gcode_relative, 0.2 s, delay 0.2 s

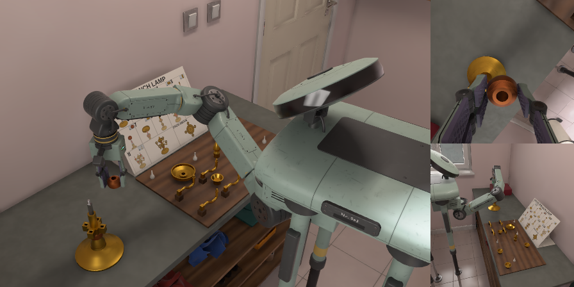R 637 230 1075, -1 -1 -100, -89 -45 1, 42. Base. Camera -133 840 1903, 45 -67 -59, -82 -57 2

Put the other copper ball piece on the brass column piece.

G91 G1 X3.0 Y13.6 Z-1.0 A0.0 B0.0 C0.0 S37.4
